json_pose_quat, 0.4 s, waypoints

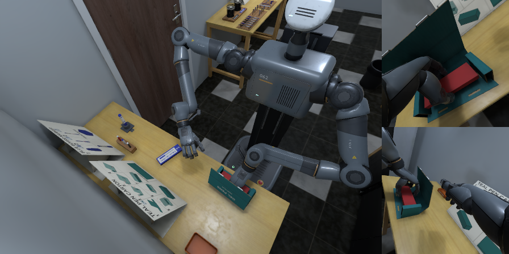R 459 -216 170, 12 37 -92, 75 58 33, 0, tips 67 95 80, 27 81 105, 6 85 111, -16 79 105. L 450 10 45, 2 -6 -100, -100 7 -2, 45, tips 17 -16 123, 26 -77 124, 6 -77 124, -13 -42 56. Base. Camera 784 109 1021, -41 -41 -81, -59 80 -10
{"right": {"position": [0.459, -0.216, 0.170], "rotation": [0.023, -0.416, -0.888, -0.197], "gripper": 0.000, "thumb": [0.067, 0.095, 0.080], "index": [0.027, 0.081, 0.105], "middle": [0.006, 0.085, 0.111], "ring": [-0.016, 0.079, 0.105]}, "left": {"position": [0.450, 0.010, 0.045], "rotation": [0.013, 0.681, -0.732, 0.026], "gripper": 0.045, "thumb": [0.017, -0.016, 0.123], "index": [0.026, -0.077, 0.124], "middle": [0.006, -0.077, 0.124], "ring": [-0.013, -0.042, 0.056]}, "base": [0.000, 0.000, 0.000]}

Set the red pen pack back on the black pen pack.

{"right": {"position": [0.458, -0.216, 0.170], "index": [0.027, 0.081, 0.104]}, "left": {"position": [0.462, 0.009, 0.037], "rotation": [0.013, 0.681, -0.732, 0.028], "gripper": 0.030, "thumb": [0.018, -0.028, 0.122], "index": [0.025, -0.070, 0.124], "middle": [0.006, -0.071, 0.123]}}
